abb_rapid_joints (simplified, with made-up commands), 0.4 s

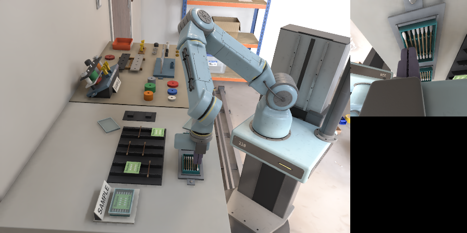R joints -123 -55 -106 121 -85 72 -8, 482 -54 36, 1 0 -100, 65 -76 1, 1. Torso joints 537. Camera 1060 328 639, -64 -54 -54, -67 74 5
MoveAbsJ [-123.2,-55.3,-105.8,121.0,-85.0,71.6,-7.6], v10, fine, tool0;
g_MoveTo 0.8;
Set_torso [537.1];

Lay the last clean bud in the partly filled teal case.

MoveAbsJ [-123.0,-55.3,-105.9,121.1,-85.1,71.6,-7.7], v10, fine, tool0;
g_MoveTo 0.0;
